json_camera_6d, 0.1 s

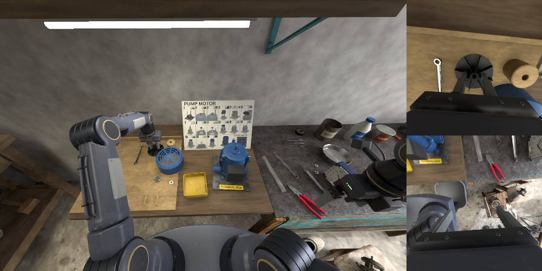R 373 182 384, 0 69 73, 100 -2 2, 104. L -296 70 862, 0 69 72, 100 -3 2, 33. Base. Camera 1575, 0 -69 -73
{"right": {"position": [0.373, 0.182, 0.384], "rotation": [-0.031, -0.726, 0.687, 1.000, -0.024, 0.019], "gripper": 0.104}, "left": {"position": [-0.296, 0.070, 0.862], "rotation": [-0.035, -0.723, 0.690, 0.999, -0.026, 0.023], "gripper": 0.033}, "base": [0.000, 0.000, 0.000]}

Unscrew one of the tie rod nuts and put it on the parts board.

{"right": {"position": [0.373, 0.182, 0.384], "rotation": [-0.031, -0.727, 0.686, 1.000, -0.024, 0.020], "gripper": 0.104}, "left": {"position": [-0.296, 0.062, 0.854], "rotation": [-0.035, -0.723, 0.690, 0.999, -0.026, 0.023], "gripper": 0.033}, "base": [0.000, 0.000, 0.000]}
